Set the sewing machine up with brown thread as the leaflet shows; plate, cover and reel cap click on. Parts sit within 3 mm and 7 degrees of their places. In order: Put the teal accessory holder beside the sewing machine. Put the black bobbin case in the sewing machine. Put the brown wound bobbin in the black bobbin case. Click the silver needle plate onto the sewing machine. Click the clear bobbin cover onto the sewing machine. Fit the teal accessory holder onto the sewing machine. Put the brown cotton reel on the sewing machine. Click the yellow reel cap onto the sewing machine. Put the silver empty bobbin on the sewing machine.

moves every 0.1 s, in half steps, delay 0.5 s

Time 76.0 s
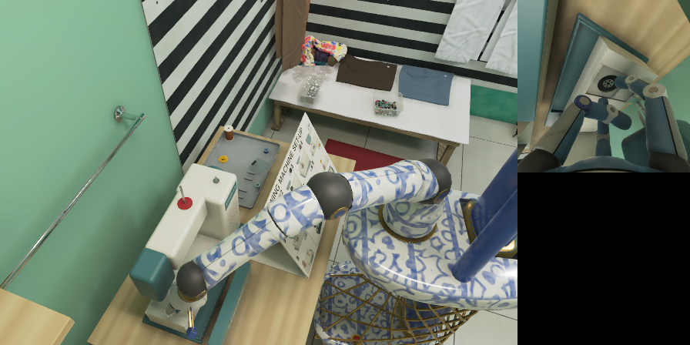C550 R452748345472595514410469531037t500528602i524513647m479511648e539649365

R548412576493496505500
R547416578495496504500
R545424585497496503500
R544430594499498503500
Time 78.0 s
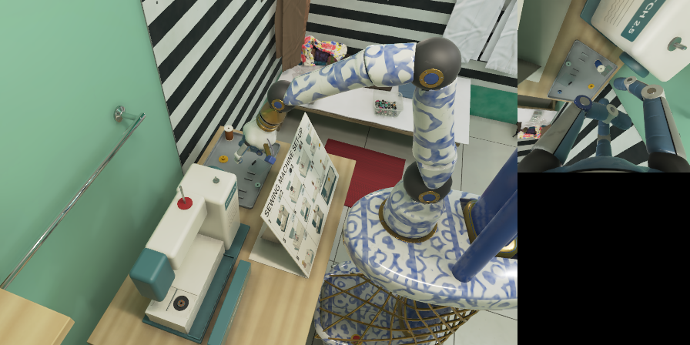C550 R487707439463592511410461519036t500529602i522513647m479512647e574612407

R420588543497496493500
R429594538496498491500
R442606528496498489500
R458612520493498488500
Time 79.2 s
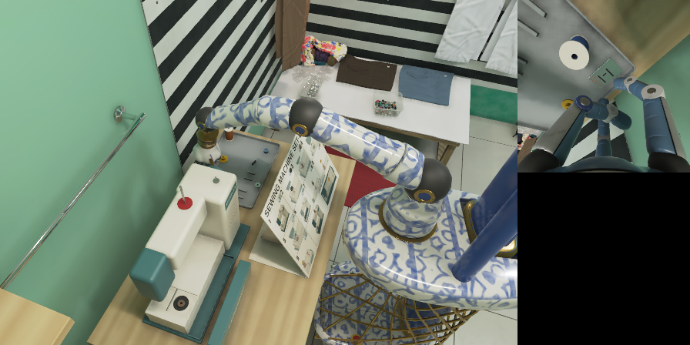C550 R452762464488599503402488516036t500529602i522513647m479512647e528672430

hold
R499500503
R500502506
R498504507
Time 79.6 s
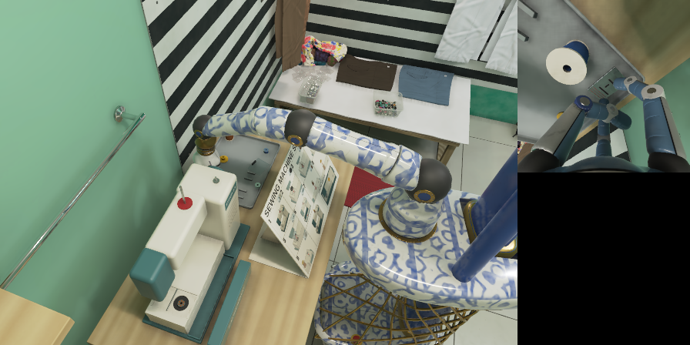C550 R452767464490599502402490515036t500528602i522513647m479512647e527675431

R498506507
R500508504
R501508502
R500508500
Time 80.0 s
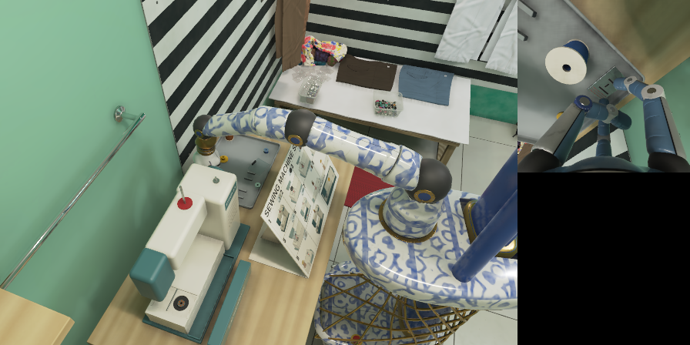C550 R452767465490599502402490515036t500529602i522513647m479512647e527676431

R500508500
R500510500
R502510499m500500499
R500498500m499500500
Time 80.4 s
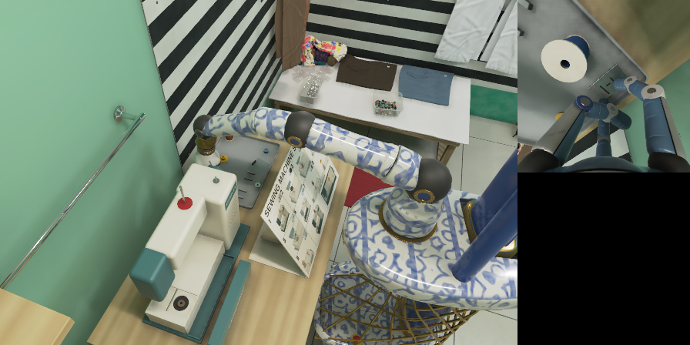C550 R452768466490599502402490515036t500529602i522513647m479512647e527678432

Ri499499500
hold
hold
hold
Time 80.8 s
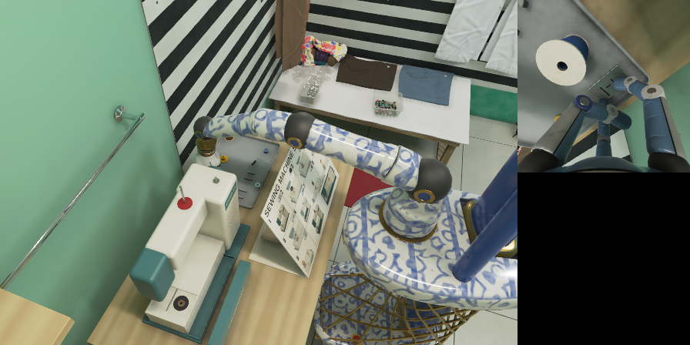C550 R452770466489599502402489515036t500529602i522513646m479512646e527679432

hold
R503500503
R505500507
R508500514
R512500519
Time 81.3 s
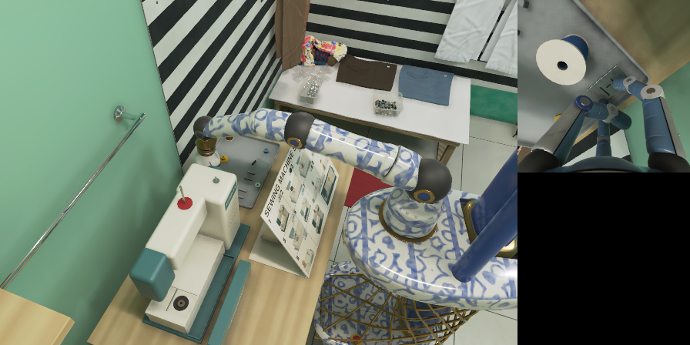C550 R452769466490599502402490515036t500529602i521512646m478512647e527679432

R516500524
R516500526
R514500525
R512498519
R508492510
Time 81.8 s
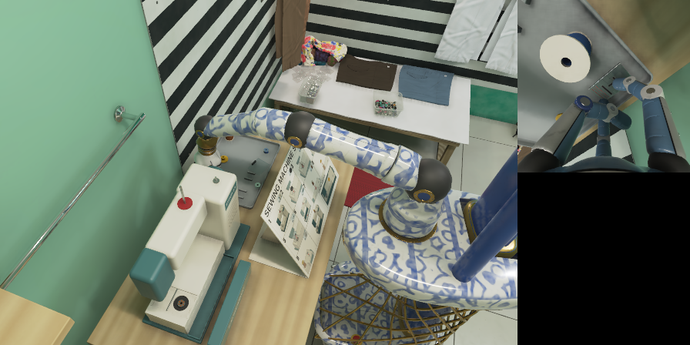C550 R453770468490599502402490516036t500528602i521512646m479512647e528678433

R503486501500502500500
R504490494501512504500
R508496488503522507500
R514500486504530509500
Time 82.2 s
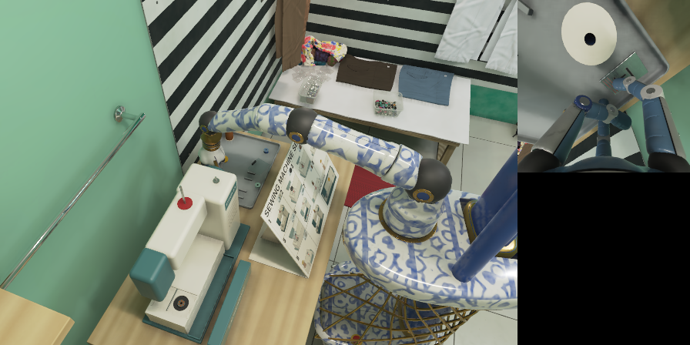C550 R456770473490599502402490515036t500529602i521512646m479512647e529678436

R516500485504532509500
R513500484504530509500
R510500488503526507500
R508500493502516506500
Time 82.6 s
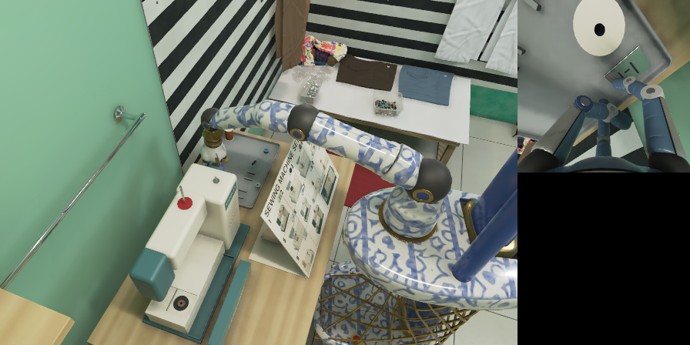C550 R457768473488599503403488521036t500529602i521512646m479512647e530672435

hold
hold
hold
Ri503502500m497502500
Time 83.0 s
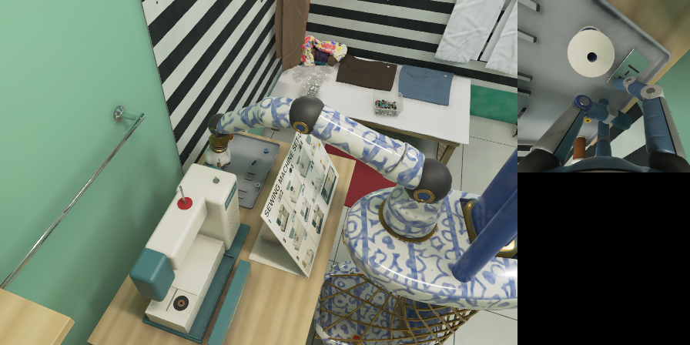C550 R460768470482598508411480541036t500529602i521512646m479512647e530663430

hold
Ri503502500m497502500
Ri504502500m497502500
Ri504502500m496502500
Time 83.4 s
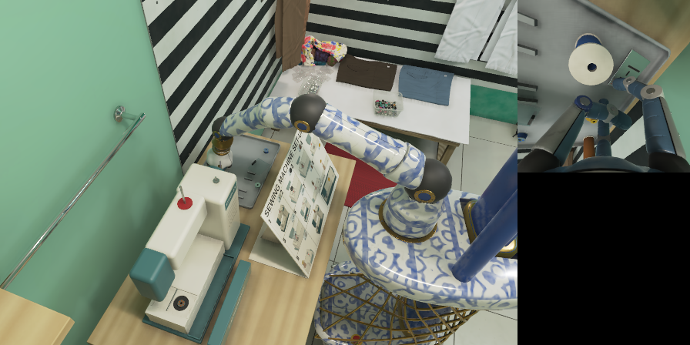C550 R460768469481598510413479545036t500529602i521512646m478512647e530662429

Ri504502500m496502500
Ri504503500m496502500
Ri504503500m496503500
Ri504503500m496503500
Ri505503500m496503500
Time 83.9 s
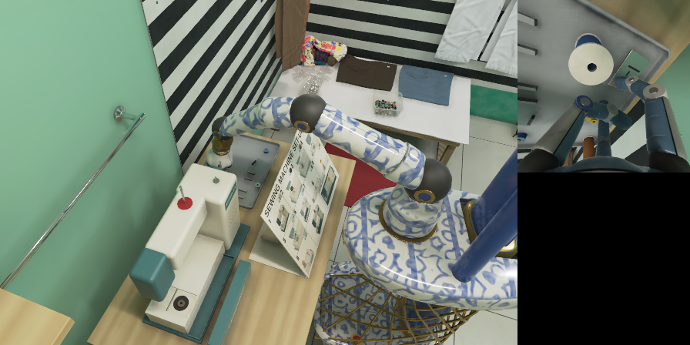C550 R460768469481598510413479545042t500528602i525514646m475515647e530662429

Ri505503500m496502500
Ri505503500m495502500
R497498499499500498500i505503500m496502500
R488498496499498496500i504502500m496503500
